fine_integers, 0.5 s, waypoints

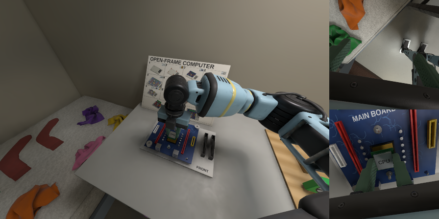R 491 -96 65, -1 0 -100, -54 -84 1, 29. L 358 460 102, -1 0 -100, 0 -100 0, 110. Base. Camera 220 -14 443, 74 -13 -66, -17 -99 0
49109,-9601,6462,30138,-8749,-101,2900,35792,46020,10243,31382,-6,-112,11000,0,0,0

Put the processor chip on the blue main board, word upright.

49073,-9704,5263,30143,-8737,-98,2518,35788,46021,10245,31383,-5,-112,11000,6,1,1
